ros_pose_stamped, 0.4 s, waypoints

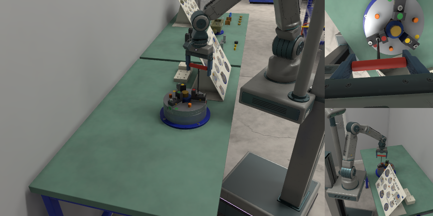R 311 360 1087, 0 -1 -100, 100 7 0, 95. Base. Camera -357 1366 1679, 56 -62 -55, -76 -65 -4
pose: {position: {x: 0.3110, y: 0.3596, z: 1.0875}, orientation: {x: 0.681, y: 0.732, z: -0.004, w: 0.003}}
gripper: {position: 0.0953}
base: {forward: 0.0000, left: 0.0000, turn_left: 0.000}

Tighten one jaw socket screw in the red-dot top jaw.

pose: {position: {x: 0.3115, y: 0.3625, z: 1.0881}, orientation: {x: 0.292, y: 0.956, z: -0.003, w: 0.006}}
gripper: {position: 0.0852}
base: {forward: 0.0000, left: 0.0001, turn_left: 0.000}
